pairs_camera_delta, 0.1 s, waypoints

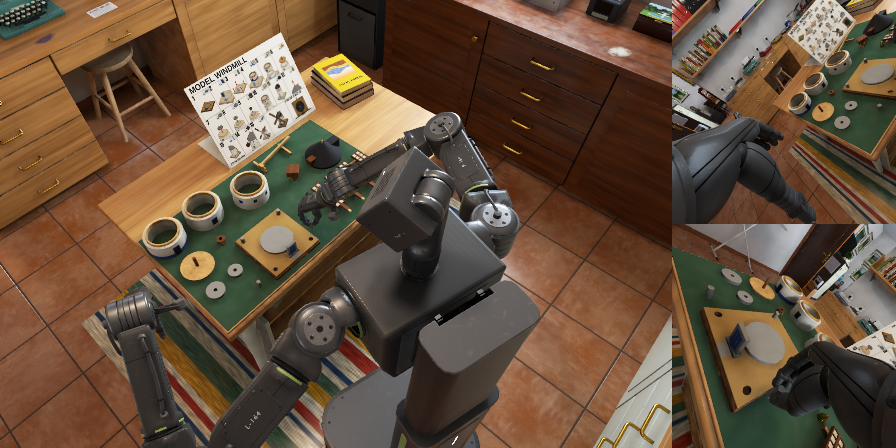R -74 -6 1445, 4 60 80, -97 -16 17, 5, tips 13 29 104, 20 46 105, 6 47 106, -8 35 49, -18 34 45. L -382 193 1030, 3 61 79, 51 67 -53, 81, tips 13 10 103, 18 -89 104, 3 -90 105, -11 -90 102, -24 -88 86. Base. Camera 1226, -3 -60 -80

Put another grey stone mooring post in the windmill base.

R: position x=-3 y=+31 z=+0 rotation rx=-0.2 ry=-0.5 rz=-0.2 grip=-5 thumb thumb_x=+0 thumb_y=+8 thumb_z=-2 index index_x=+0 index_y=-2 index_z=+0 middle middle_x=+0 middle_y=-5 middle_z=-3 ring ring_x=+0 ring_y=+0 ring_z=+0 little little_x=+0 little_y=+0 little_z=+0 | L: position x=+1 y=-1 z=+0 rotation rx=+0.0 ry=-0.1 rz=+0.1 | base forward=+0 left=+0 turn_left=+0.0
